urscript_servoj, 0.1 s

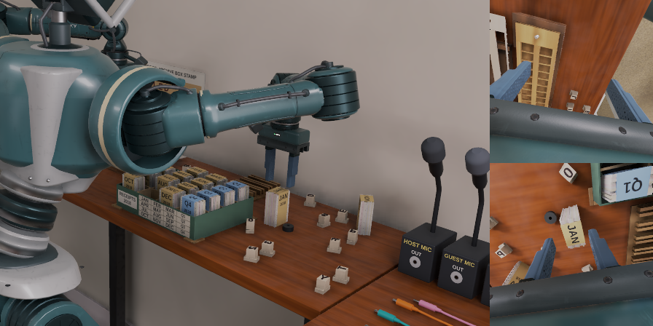R joints 105 41 -108 101 -80 80 -126, 467 -183 910, -1 0 -100, -4 100 0, 49. L joints 134 66 -125 117 -73 89 135, 380 309 986, -1 1 -100, -100 0 1, 110. Torso joints 336. Base. Camera -620 -1021 1377, 72 63 -30, 67 -74 5
servoj([1.8307, 0.7217, -1.8916, 1.7541, -1.3981, 1.3939, -2.1945]) # right
rq_move(143) # right
servoj([2.3400, 1.1596, -2.1893, 2.0472, -1.2707, 1.5488, 2.3602]) # left
rq_move(0) # left
set_torso([0.336])
set_base([0.000, 0.000, 0.0000])

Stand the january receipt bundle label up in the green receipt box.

servoj([1.8266, 0.7180, -1.8951, 1.7562, -1.4083, 1.3876, -2.1914]) # right
